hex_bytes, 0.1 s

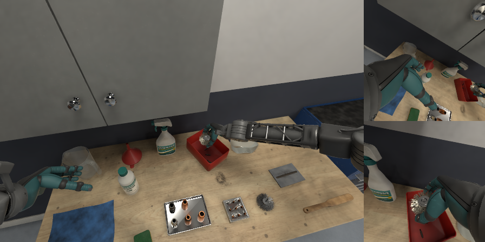R 127 660 511, -41 91 -3, -8 0 100, 69, tips 15 6 125, 21 90 125, 4 91 125, -12 84 122. L -277 436 201, 70 64 32, 66 -42 -62, 96, tips 15 12 123, 21 -106 124, 4 -106 125, -13 -107 122. Base. Head -31 46. Camera 825, 0 72 70, 100 0 0

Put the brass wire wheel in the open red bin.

7FB8338318337E97BA708800800800800800800800800800800800800800800800800800800000800800800800800800800800800800800800800800800800800
